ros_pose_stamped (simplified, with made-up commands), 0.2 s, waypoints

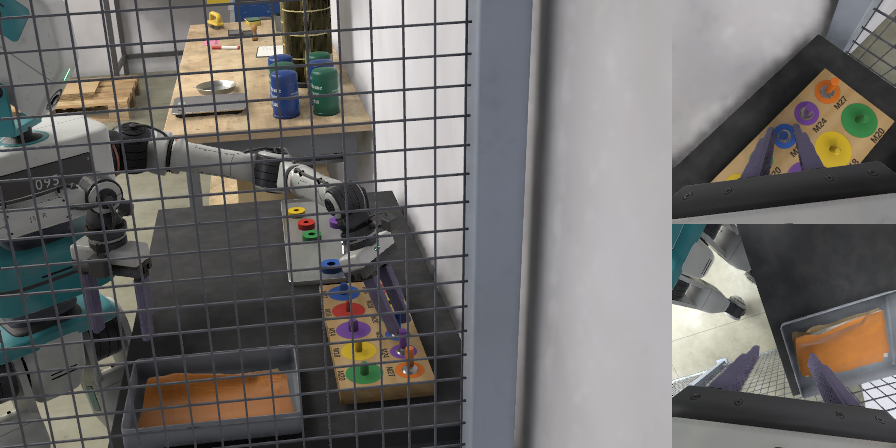R 420 -25 989, 0 0 -100, 88 47 0, 90. L 667 419 911, 40 11 -91, 27 -96 0, 34. Base. Camera 1691 -634 1756, -69 61 -40, 68 73 -5
right_pose: {position: {x: 0.4196, y: -0.0252, z: 0.9885}, orientation: {x: -0.514, y: -0.858, z: -0.001, w: 0.002}}
right_gripper: {position: 0.0898}
left_pose: {position: {x: 0.6670, y: 0.4190, z: 0.9107}, orientation: {x: -0.967, y: -0.135, z: -0.213, w: 0.030}}
left_gripper: {position: 0.0340}
base: {forward: 0.0000, left: 0.0000, turn_left: 0.000}

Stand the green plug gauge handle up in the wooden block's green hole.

left_pose: {position: {x: 0.6668, y: 0.4199, z: 0.9137}, orientation: {x: -0.967, y: -0.135, z: -0.213, w: 0.030}}
